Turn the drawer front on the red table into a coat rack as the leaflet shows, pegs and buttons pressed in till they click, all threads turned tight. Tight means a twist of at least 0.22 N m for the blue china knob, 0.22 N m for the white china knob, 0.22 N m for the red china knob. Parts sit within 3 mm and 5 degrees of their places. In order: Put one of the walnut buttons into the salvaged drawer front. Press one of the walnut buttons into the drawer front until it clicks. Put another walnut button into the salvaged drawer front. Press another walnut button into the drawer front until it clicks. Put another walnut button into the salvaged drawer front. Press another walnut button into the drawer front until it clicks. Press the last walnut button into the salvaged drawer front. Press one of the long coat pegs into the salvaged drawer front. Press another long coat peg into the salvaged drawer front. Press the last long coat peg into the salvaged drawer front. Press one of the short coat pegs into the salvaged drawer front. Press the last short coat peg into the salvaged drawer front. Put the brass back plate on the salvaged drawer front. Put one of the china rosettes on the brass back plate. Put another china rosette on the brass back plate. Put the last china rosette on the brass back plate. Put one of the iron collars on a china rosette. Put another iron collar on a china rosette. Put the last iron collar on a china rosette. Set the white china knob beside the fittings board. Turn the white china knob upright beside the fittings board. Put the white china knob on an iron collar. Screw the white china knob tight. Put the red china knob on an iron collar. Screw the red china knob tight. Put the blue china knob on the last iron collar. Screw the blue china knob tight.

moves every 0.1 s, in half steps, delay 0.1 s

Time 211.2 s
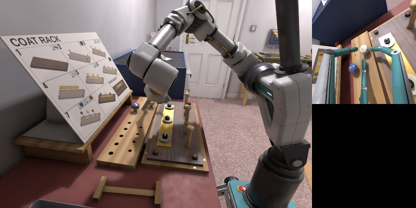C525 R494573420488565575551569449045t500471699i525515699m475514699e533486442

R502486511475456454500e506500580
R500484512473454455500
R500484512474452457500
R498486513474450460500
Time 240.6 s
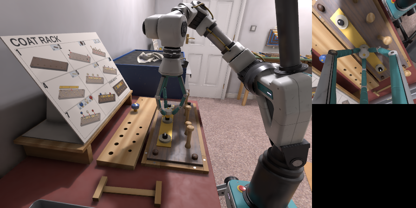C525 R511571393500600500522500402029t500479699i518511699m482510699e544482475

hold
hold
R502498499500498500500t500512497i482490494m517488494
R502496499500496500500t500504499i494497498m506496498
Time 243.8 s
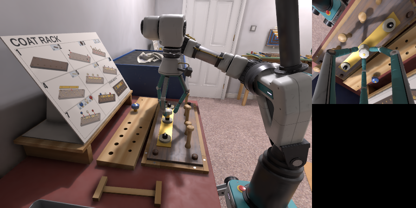C525 R512571393500600500405500467038t500474700i522513700m478513700e526517478

R501498497501492502500t500506500i495497500m505497500
R502498499501510502500t500501500i499499500m505497500
R502498499500550500500t500505498i494496498m506497498e506490506
R502498499500592500500t500511496i485492494m514492494
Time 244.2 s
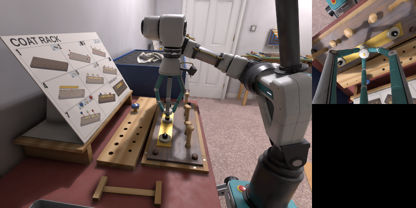C525 R511571393500600500407500462031t500478700i520511700m482511700e526516478

R502498496500622500500t500514495i481491493m516490493
R502498496500632500500t500513496m514490494e512472504
R501496497500634500500m515489494
R502496499500634500500i483491494
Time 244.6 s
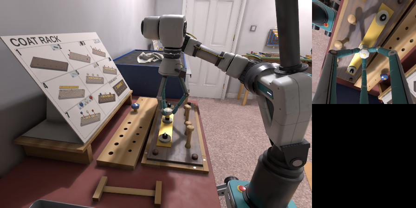C525 R512571393500600500406500533029t500479699i519511699m483510699e528511479

R502496499500634500500
R502496499500634500500e515470505
R502496499501634502500
R501496497501634502500t500514496i482491494m516490494
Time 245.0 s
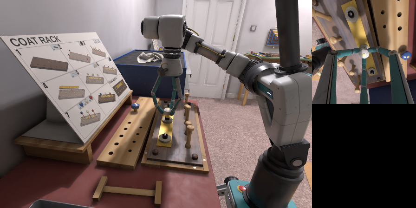C525 R512571393500600500460500592029t500479699i519510699m483510699e531505479

R502496499500634500500t500515496i480490493m519488493e514472501
R502496499500634500500t500517495i478489492m521487492
R502496499500634500500t500515496i480490493m519488493e520464502
R502498499501634502500t500517495i478489492m521488492
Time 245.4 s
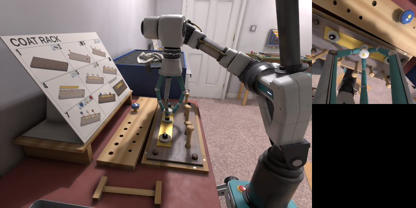C525 R512571393500600500540500591028t500479699i518510699m482510699e534499479

R502498499501634502500t500518494i477488491m522487491
R502496499501634502500m523487491e520464495
R502496499500634500500
R502496499500634500500t500516495i480489492m521488492
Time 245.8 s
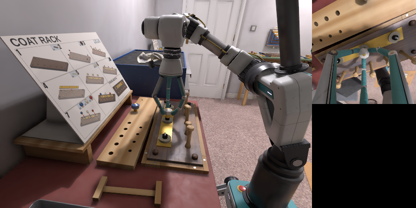C525 R512571393500600500595500532028t500480699i518511699m482510699e538492478

R502496499500634500500t500517495i478487491m523486491e524460490
R502496499501634502500
R502496499501634502500
R502496499500634500500e515478493
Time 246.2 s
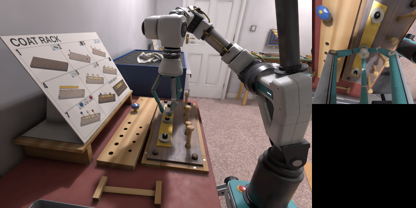C525 R511571393500600500592500462028t500480699i518511699m482510699e541486476

R502496499500634500500t500514496i481489493m519488493e504496502
R502496499500626500500t500516495i479488492m522487491e497506502
R502496499500588500500t500512497i484491494m516490494
R502496499500544500500
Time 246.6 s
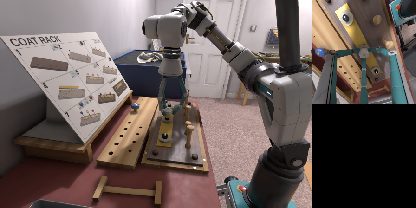C525 R511571393500600500528500404028t500480699i518511699m482510699e543483475

hold
hold
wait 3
Rt500506498i492495497m508495497
R502496499501496502500t500499500i500500501m500500501
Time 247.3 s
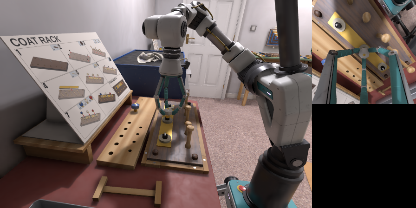C525 R511571393500600500517500401029t500480699i518511699m482511699e543483475

Ri501500500m499500500
R503498498500488500500t500498500i501501500m499501500
R502498499502450499500t500498500i501501499m499501499
R502498499502408499500t500497500i502501500m498501500
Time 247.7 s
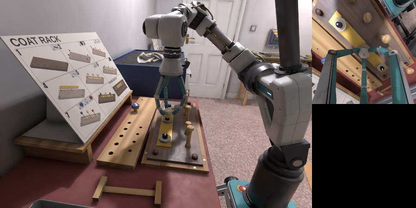C525 R512571393500600500527500404034t500477699i520512700m480512700e543484475

R501498497500378500500t500496500i503501500m496502500
R502498496500368500500i503501500
R502498496500366500500m498501500e476542514
R502498496500366500500
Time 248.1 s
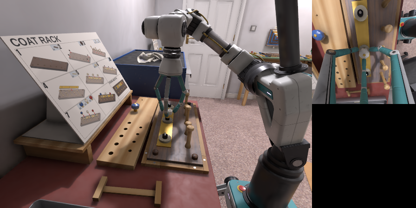C525 R511571393500600500587500451042t500473699i523514700m476514700e538492478

R502498499500366500500
R502500499500366500500
R502500499500366500500e478542506
R502498496501366502500
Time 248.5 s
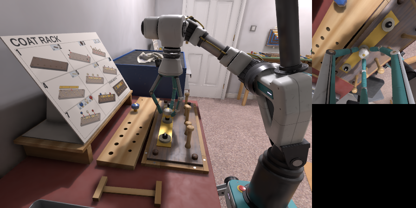C525 R511571393500600500595500531042t500473699i524514700m476514700e534499479

R502496496501366502500
R501498497500366500500
R501498497500366500500e484538505
R502498499500366500500
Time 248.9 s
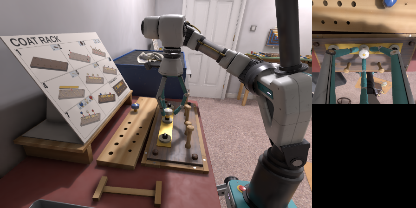C525 R511571393500600500542500591042t500473699i524514700m476514700e531506479

R503498498500366500500
R503498498500366500500e487534501
R501498497500366500500
R501496497501366502500
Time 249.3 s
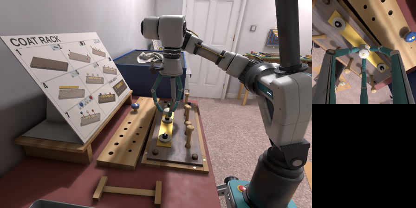C525 R511571393500600500461500592042t500473699i524514700m476514700e529511479

R502498499500366500500
R501498497500374500500t500502501i498498500m503498500e490528499
R502500499502414499500t500504501i496497500m505497500
Rt500505500i496497500m505497500
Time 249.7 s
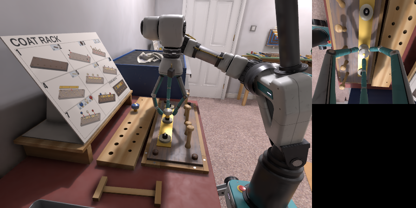C525 R511571393500600500409500542037t500475700i522512700m479512700e527516478

R503498498500492500500t500506500i495498500m505497500
R502498499500510500500t500506500i495498500m505497500
R502498499500544500500t500502499i498499499m503499499
R501498497501580502500t500510496i488493495m512493495
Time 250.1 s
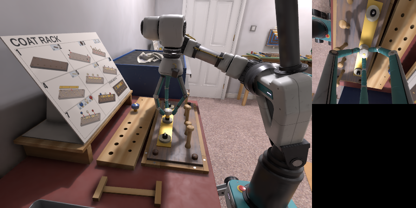C525 R512571393500600500409500541031t500478701i520511700m482511700e527516478

R501498497501604502500t500518493i477487491m521486491
R501498497500614500500t500524492i471485488m527483488e510478505
R501496497500614500500t500523492
R502496499500616500500m527483488
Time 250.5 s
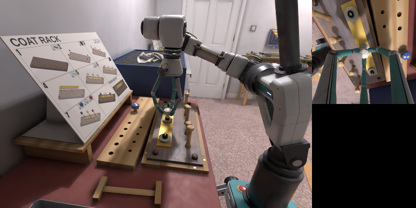C525 R512571393500600500450500587028t500479699i518510699m483510699e528513479

R502496499501616502500i473485489
R502496499501616502500e512476504
R502496499501614502500
R502496499500614500500e516472507
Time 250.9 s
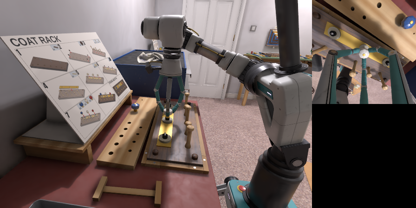C525 R512571393500600501527499596028t500479699i518510699m483510699e530507479

R502496499498606501500
R502496499500596500500
R502496499500580500500
R500496500500564500500
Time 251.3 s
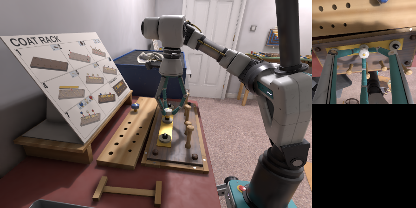C525 R512572393501600500577499564028t500479699i518510699m483510699e532502479

R502496499501548502500
R502496499501534502500
R502496499500520500500
hold
